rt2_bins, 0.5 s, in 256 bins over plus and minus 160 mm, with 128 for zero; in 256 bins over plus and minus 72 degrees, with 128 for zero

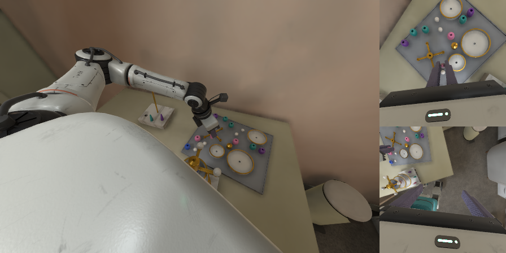R 325 -181 474, 0 0 -100, 0 -100 0, 128. L 465 238 96, 35 -14 -92, -39 -92 0, 15. Base. Head 45 49. Camera 126 55 566, 47 46 -75, 70 -71 0

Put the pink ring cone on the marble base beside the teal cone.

0 128 128 128 128 128 128 0 80 210 137 128 128 140 255 128 128 128 128 128
